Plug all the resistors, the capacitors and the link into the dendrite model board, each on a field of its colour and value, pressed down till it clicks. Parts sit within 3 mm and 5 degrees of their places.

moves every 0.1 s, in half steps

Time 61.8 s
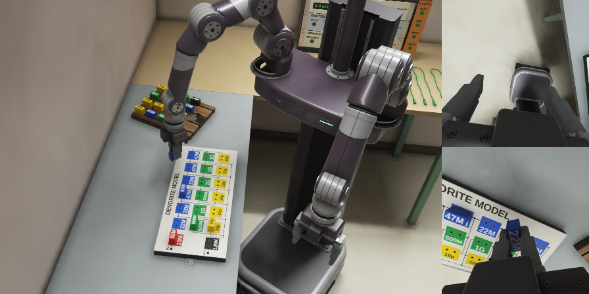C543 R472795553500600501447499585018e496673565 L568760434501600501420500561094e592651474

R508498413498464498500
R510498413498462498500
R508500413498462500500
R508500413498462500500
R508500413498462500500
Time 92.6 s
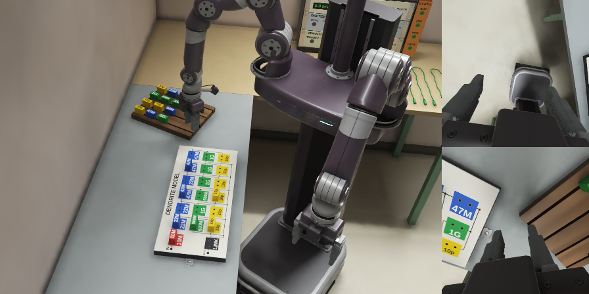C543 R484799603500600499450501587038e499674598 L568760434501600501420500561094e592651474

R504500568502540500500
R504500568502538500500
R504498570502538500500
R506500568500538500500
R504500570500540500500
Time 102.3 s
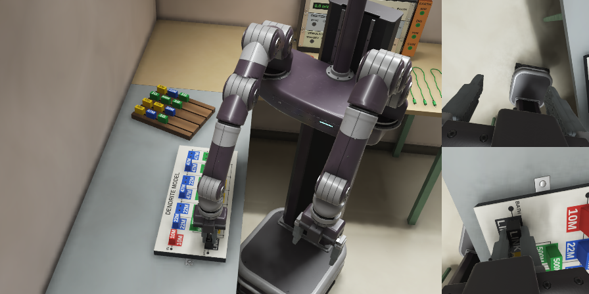C543 R501809478500600500401500511018e521701521 L568760434500600501420500561094e592651474

R500516502
R500520504
R500524504
R500528504
R500528504
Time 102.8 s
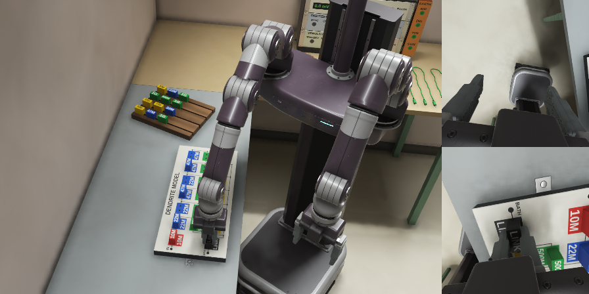C543 R501811478500600500401500511018e521703521 L568760434500600501420500561094e592651474

R500528504
R500530504
R498500500
R498500502
hold
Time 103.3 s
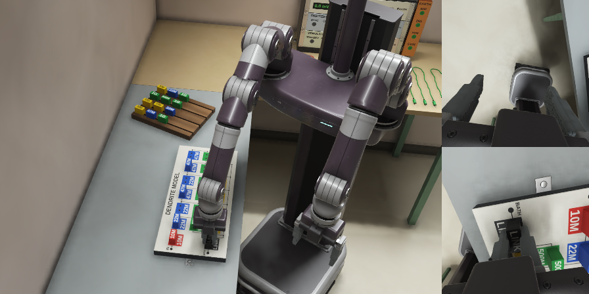C543 R501811478500600500401500511018e521703521 L568760434501600501420500561094e592651474

hold
hold
hold
R500502502500500500520
hold
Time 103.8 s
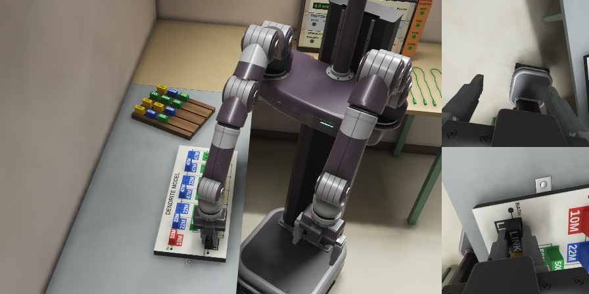C543 R501811478500600500401500511037e521703521 L568760434500600501420500561094e592651474

hold
R500496504
R500492504
R500476502500502500500
R499460508500508500500
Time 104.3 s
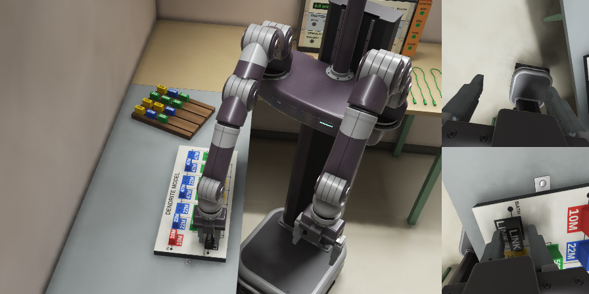C543 R501810478500600500401500511038e521701521 L568760434500600501420500561094e592651474

R491448535500520500500
R480450564500530500500
R472466587500536500500
R469486599502538500500
R469496601502538500500
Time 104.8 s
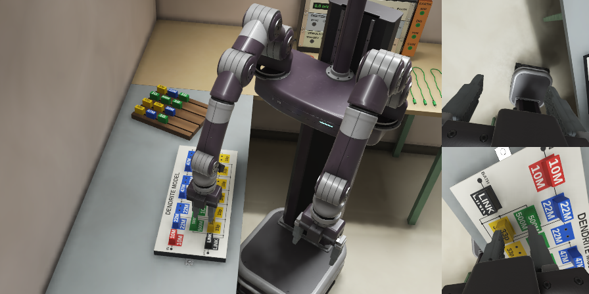C543 R496799495500600499407500537038e517685530 L568760434500600501420500561094e592651474

R469500603502538500500
R469500603502538500500
R469500603502538500500
R469498601502538500500
R469500601502538502500
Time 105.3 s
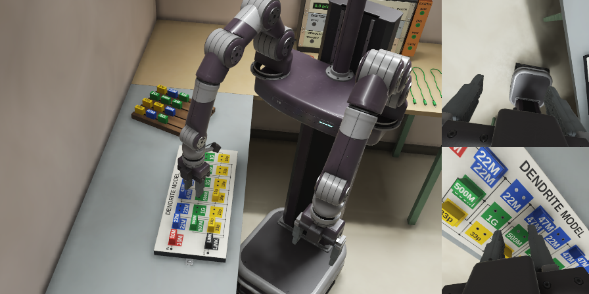C543 R487799522501600499426501567038e508679543 L568760434500600501420500561094e592651474

R469500603502538502500
R469500601500536500500
R467498601500536500500
R469500603502538500500
R469500603502538502500
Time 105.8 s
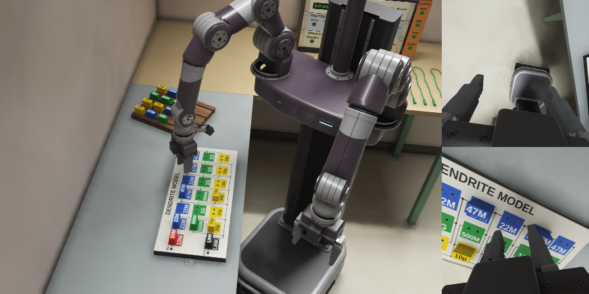C543 R479799549500600499453501588038e499676560 L568760434500600501420500561094e592651474

R469500603502538502500
R469498601502538500500
R469498603502538500500e484504572 Le500500500
R469500601502538500500
R469500601502538500500
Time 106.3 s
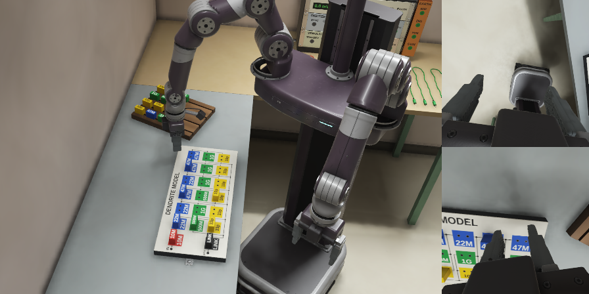C543 R471799573500600499482501598038e494677579 L568760434500600501420500561094e592651474

R469500601502538500500
R469498603502538502500
R471500601502538502500
R469498603502538500500
R469500601502538500500
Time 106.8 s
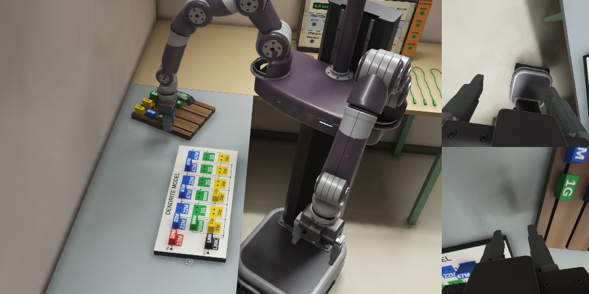C543 R462799603500600499521501598038e491679597 L568760434501600501420500561094e592651474

R471504599502536500500
R474510589502532500500
R479514574502528500500
R488520547502518500500
R494522525502510502500
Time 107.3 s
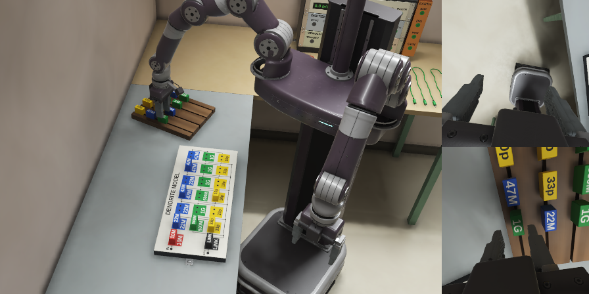C543 R456803623500600499546501589038e489686610 L568760435501600501420500561094e592651474

R499512508
R502502504
hold
hold
hold
hold
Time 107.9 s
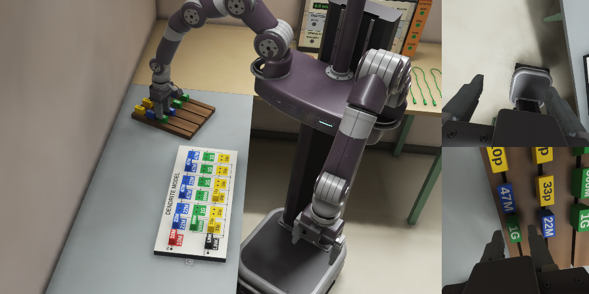C543 R456805625500600500548500588038e489688611 L568760435501600501420500561094e592651474

hold
hold
R504514496
R505530493
R504530498
R502518500500500500500
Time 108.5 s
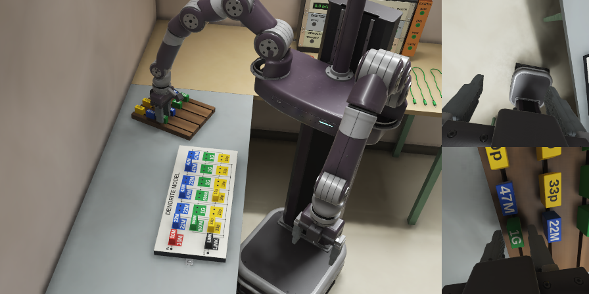C543 R456809624500600500547500588038e488692611 L568760434501600501420500561094e592651474

R502508500
R502500500
hold
hold
R502498500500500500462
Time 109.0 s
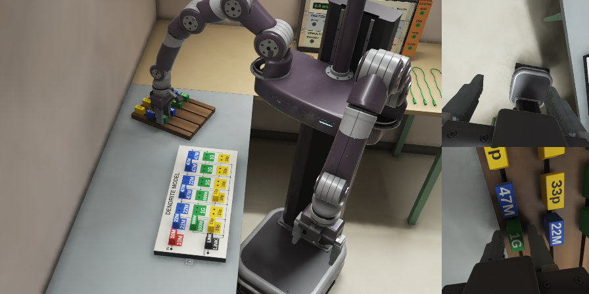C543 R456811624500600500547500588038e488693611 L568760434501600501420500561094e592651474

hold
hold
hold
R502494502
R502478502
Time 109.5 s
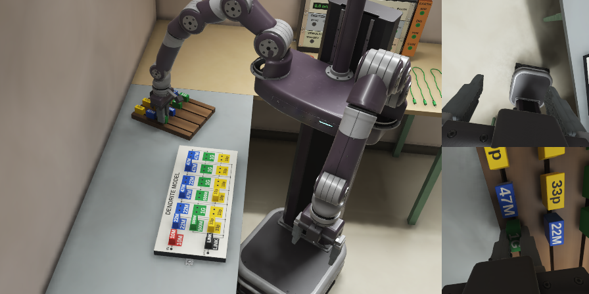C543 R456811624500600500547500588018e488693611 L568760434501600501420500561094e592651474

R502458498500498500500
R505438489500484500500
R510430477500472500500
R518444454500466500500
R524464434498462498500
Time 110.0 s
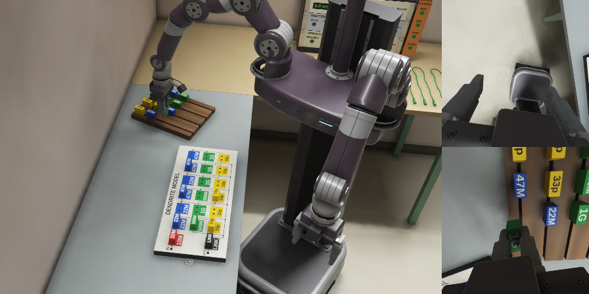C543 R457797619499600501532500595018e491679606 L568760434501600501420500561094e592651474

R529484421498462498500
R529494419498462500500
R529498421500462500500
R529498419500462500500e509490447
R531498419498462500500e511494447
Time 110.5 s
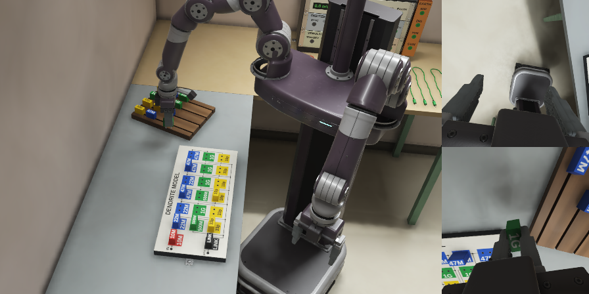C543 R464795597500600501497499600018e492674593 L568760434501600501420500561094e592651474

R531498419498462498500e511494449
R529500419498462498500
R529500419498462500500
R529498419498462500500
R529498419498462500500
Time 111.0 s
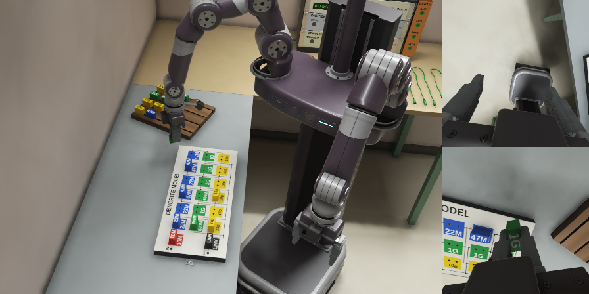C543 R470795577500600501466499594018e496672578 L568760434501600501420500561094e592651474

R529500419498462500500
R529500419498462500500
R529498417498462500500
R529498419498462498500
R529498419498462498500
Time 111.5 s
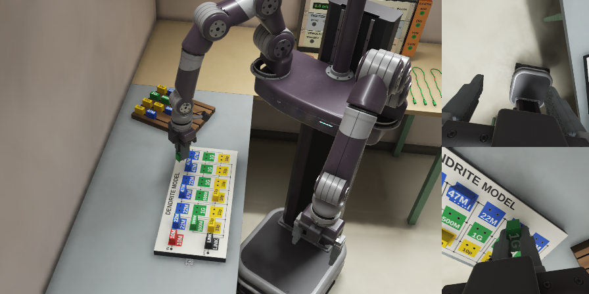C543 R478795553500600500433500574018e500672563 L568760434501600501420500561094e592651474

R527500419498462500500
R527500419498462500500
R529498419498462500500
R529498419498462500500
R529500419500462498500
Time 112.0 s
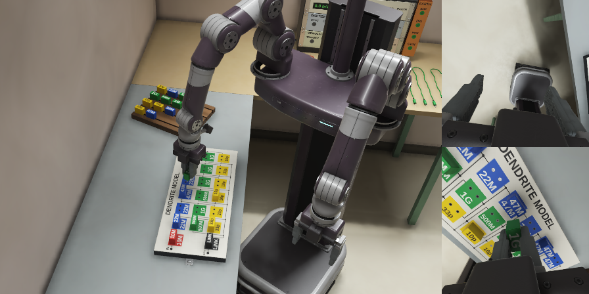C543 R485795531499600500412499547018e507674549 L568760434501600501420500561094e592651474

R527506419500462498500
R527512421498462498500
R522526434498464500500
R517538448498468500500
R512540473498478500500
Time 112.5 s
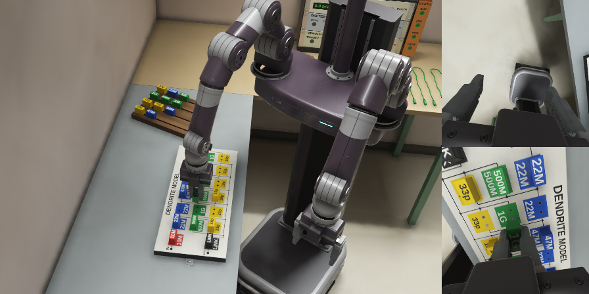C543 R491799514500600501402500518018e511681537 L568760434501600501420500561094e592651474

R505534489
R502520500498496500500
hold
hold
hold
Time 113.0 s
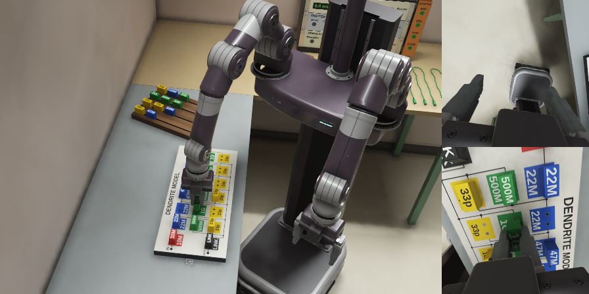C543 R491805511500600500401500510018e511686536 L568760434500600501420500561094e592651474

R500500502
R498504504500502500500
R498506504
R500508502
R500508502
